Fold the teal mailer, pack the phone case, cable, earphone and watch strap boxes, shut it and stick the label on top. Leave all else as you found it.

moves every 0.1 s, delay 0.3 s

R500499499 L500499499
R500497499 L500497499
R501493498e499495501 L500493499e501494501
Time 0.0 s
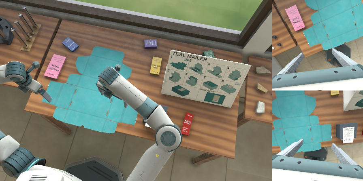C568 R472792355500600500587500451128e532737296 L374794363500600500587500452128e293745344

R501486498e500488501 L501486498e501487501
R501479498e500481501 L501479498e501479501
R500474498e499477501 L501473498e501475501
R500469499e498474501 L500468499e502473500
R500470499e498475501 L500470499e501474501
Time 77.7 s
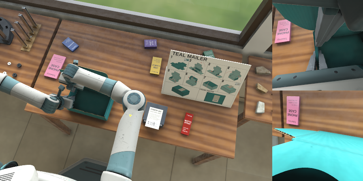C568 R409822380478597506594522473000e498751335 L405835374514587547596500472010e322740362

hold
hold
R505504497 L499490496497500501500
R511485494 L497472490492499503500
R520469490e520477498 L496458486489499503500e495458498
R529457484e530473494 L496454484489500504500
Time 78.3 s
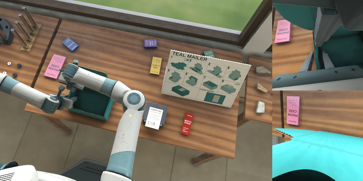C568 R409822380478597506594523473000e498751335 L405835374514587547596500472037e322740362

R540458477501500500510e541476489 L496460486490500503508
R550467471500499500507e552481482 L496469491491500503500
R558475468e556486477 L493479498493500502516
R562478466 L489486506494500502500
R565482465499500500515 L482491514494500502516
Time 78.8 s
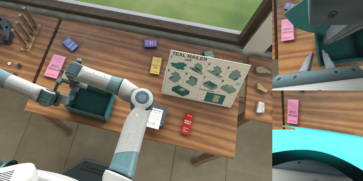C568 R416811376479598506594521473000e508742333 L404822370510593536596500472039e320725361

R567485467 L475493522494500502500
R567487470499500499527 L469493529494500502504
R567490474e553495457 L463493536493500502500
R568494479499500499540e549497455 L460494543492500502491
R568498484499500500540e545500453 L461496549492500503500
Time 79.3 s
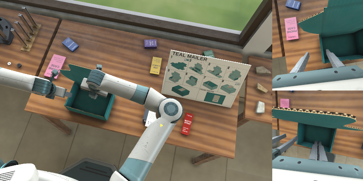C568 R446800361479598507594522474004e537737318 L397813373507597524596500473077e313719357

R569501487499500500540e540502453 L466498554492500503487
R569503490499500500527 L473501558493500503500
R569504491499500500529 L479504560494500502508
R568504492 L485507560495500502500
R568504492500500499505 L490512556495500502522e538515521
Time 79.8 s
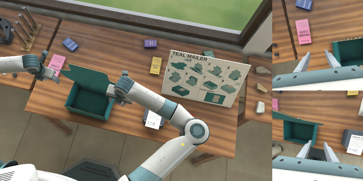C568 R477798352479598507594522473055e559736297 L380811394504599511596500472063e303719352

R568505492 L493518548496500502500e539518520
R555504494 L496525537498500502535e536519517
R532502496 L497531524
L498528513
L498517505501500501500
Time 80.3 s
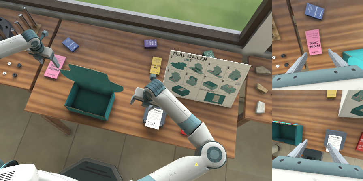C568 R509800349479598506594522473089e572738275 L373816420501600501596499472094e316725359

L499506501
hold
hold
L500499499
hold
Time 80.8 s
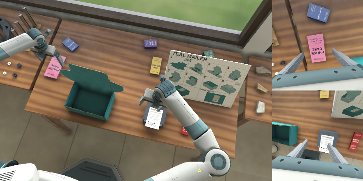C568 R517800348480598506594521473089e574739271 L372825427500600500596500473128e322731362

hold
R498499499 L498499500
hold
hold
hold
L499509500
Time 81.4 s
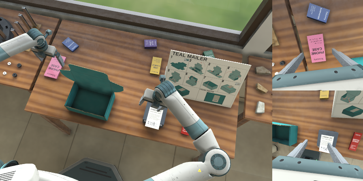C568 R517801348480598506594521473089e574738271 L372825427500600500596500472128e322731362

L499518500
L500524501500500499500
L500523502
L500525500
L499526499500499500490
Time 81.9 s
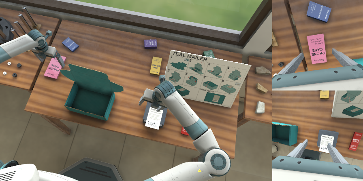C568 R517800348480598506594521473089e574738271 L372830427500600500596500472128e323733363

L500520499
L500511499500500500460
L500503499501500500460
L500500499501500500488
hold
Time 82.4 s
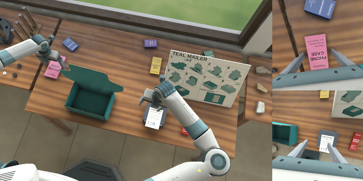C568 R517801348480598506594521473089e574738271 L372841428500600499596500473104e325741363

hold
hold
L499480493500504500490e496485499
L498460485500508500500
L496448471500516500500
L494452456499523500500
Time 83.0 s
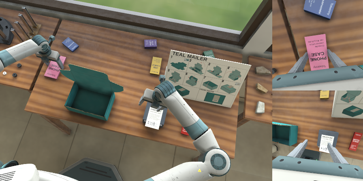C568 R517800348480598506594521473089e574738271 L372841428500600500596500473084e325741363

L493458444499530500500e459472479
L493462437499534500500e459477477
L496465433499537500500e463480477
L502467433498538500500e471482480
L510471434498539500500
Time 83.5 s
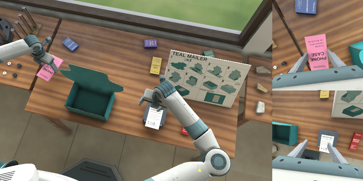C568 R517801348480598506594521473089e574738271 L370822414500600501585501448083e311728358

L519475436498540500500
R500499500 L530480441499539500500
L540484447499537500500e521488511
L551489457499533500500e539489521
L559492467499528500500e551489526
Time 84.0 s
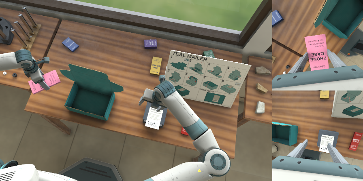C568 R516800348480598506594521473089e574739271 L373808385501600501541501409083e298719348

L566497478499522500500e562494529
L570499486500517500500e568496528
L573501492500513499500e572500525
L572503496500511499500e572503521
L565509498500508499500e565508516
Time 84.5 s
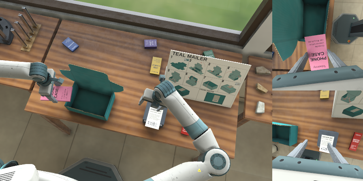C568 R517801348480598506594521473089e574739271 L396804367500600500492500400083e314714357

L554514499500507499500e555511511
L538524499501505499500
L524528500501503499500
L511522499
hold
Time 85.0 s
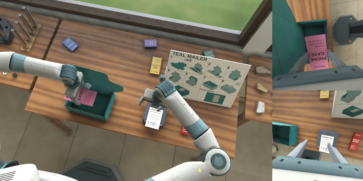C568 R517800348480598506594521473089e574739271 L425806365499600499477499403083e346715366

hold
hold
hold
L498515500500501500500
L498532500
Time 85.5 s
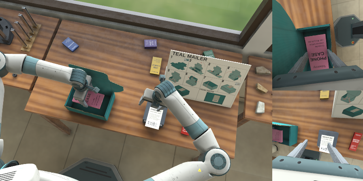C568 R517800348480598506594521473089e574739271 L434815365500600500473500404083e353721367

L498546499
L499549500e508531503
L498544499
L499535499
L499523499
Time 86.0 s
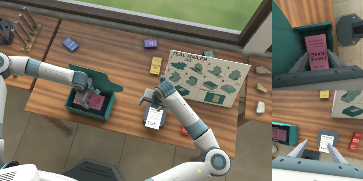C568 R517800348480598506594521473089e574739271 L434822365500600500472500404083e354727368

L499512499
L499506499
L499503499
hold
hold
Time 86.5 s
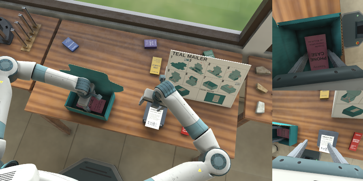C568 R517801348480598506594521473089e574738271 L433840365500600500472500404083e356737369

L499499500
hold
hold
L499499499
L499499499500500500511
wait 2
R499499499
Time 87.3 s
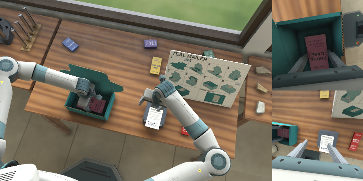C568 R517801348480598506594521473089e574738271 L434840365500600500472500404083e356737369

L499498499
L499482499
L499461499
L499443498
L498437495e492461497
L497437491e492461496
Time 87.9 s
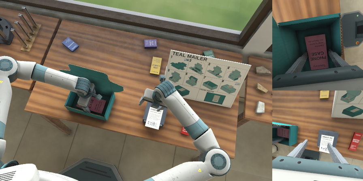C568 R517801348480598506594521473089e574738271 L433837365500600500472500404094e356736369

L496439486e493460494
L493446478
L490454470499500500503
L486466461
L483477453500500500507
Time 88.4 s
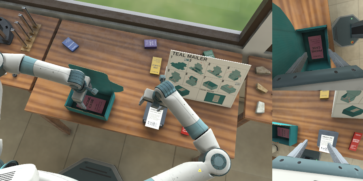C568 R517801348480598506594521473089e574738271 L433809361500600500472500404094e352719367

L480488446e496486496
L478497443e499489497
L483501457
L490502477
hold
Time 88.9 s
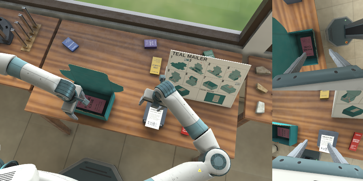C568 R517800348480598506594521473089e574738271 L426797342501600501472501404102e347708364

L498500498
hold
hold
hold
L499500499 B501499500
